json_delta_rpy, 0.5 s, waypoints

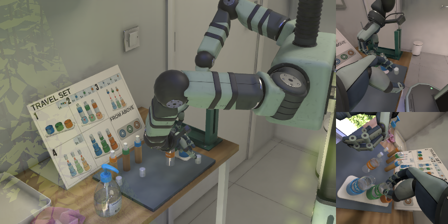R 460 -4 100, 9 1 -100, 65 76 7, 12, tips 13 26 104, 20 52 106, 5 51 104, -9 36 47. L 348 104 104, -61 -31 -73, -49 87 3, 45, tips 13 -11 104, 20 -67 105, 6 -68 105, -8 -34 55. Base. Camera -62 1332 953, 33 -81 -48, -93 -37 0

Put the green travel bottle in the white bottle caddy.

{"right": {"position": {"x": -0.5, "y": -0.9, "z": -5.8}, "rotation": {"roll": 0.1, "pitch": 0.2, "yaw": 0.1}, "grip": 0.00, "thumb": {"thumb_x": 0.9, "thumb_y": 6.8, "thumb_z": -1.5}, "index": {"index_x": -1.0, "index_y": -5.2, "index_z": -1.1}, "middle": {"middle_x": 0.0, "middle_y": -3.0, "middle_z": -0.9}, "ring": {"ring_x": 0.0, "ring_y": -1.0, "ring_z": 1.9}}, "left": {"position": {"x": 1.0, "y": -0.8, "z": 0.3}, "rotation": {"roll": 0.1, "pitch": 0.0, "yaw": 0.0}, "grip": 0.56, "thumb": {"thumb_x": 0.1, "thumb_y": -0.6, "thumb_z": 0.0}, "index": {"index_x": 0.0, "index_y": -0.2, "index_z": 0.0}, "middle": {"middle_x": 0.0, "middle_y": -0.1, "middle_z": 0.0}, "ring": {"ring_x": 0.0, "ring_y": 0.0, "ring_z": -0.6}}, "base": {"forward": 0.4, "left": -0.2, "turn_left": 0.0}}
